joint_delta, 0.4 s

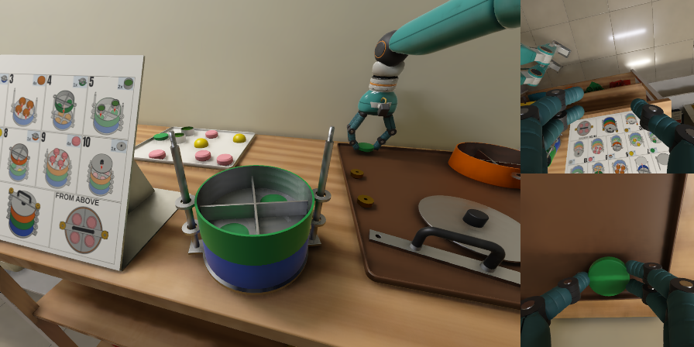R joints 70 65 -79 36 103 -71 -63, 521 -592 32, 3 -4 -100, 68 73 -1, 38, tips 0 -28 145, 12 27 147, -12 28 147. L joints 134 88 -112 98 -62 92 62, 421 361 350, 0 0 -100, 85 52 0, 51, tips 0 35 146, 12 -34 147, -12 -34 146. Torso joints 481. Base. Head -30 30. Camera 187 -45 261, 75 -43 -50, -50 -87 0

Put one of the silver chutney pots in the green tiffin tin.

R551536465631492487553485t500509498i500493498m500494498 L499500500500500499499501t500500500i500500500m500500500 B500500500 E501500
